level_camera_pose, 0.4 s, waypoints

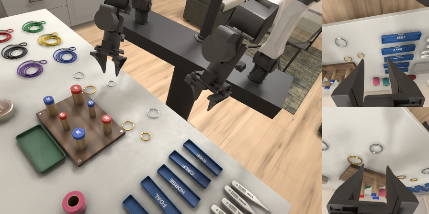R -114 515 602, -11 86 -50, 97 0 -22, 46. L 190 426 406, -27 93 -24, 69 1 -73, 48. Camera 574, 11 75 65, 99 -14 0
R472629400489586450597500478046 L547606352473593476569501427048

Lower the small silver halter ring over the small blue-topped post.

R472629400489586451597500477046 L568604356482596478576500435048
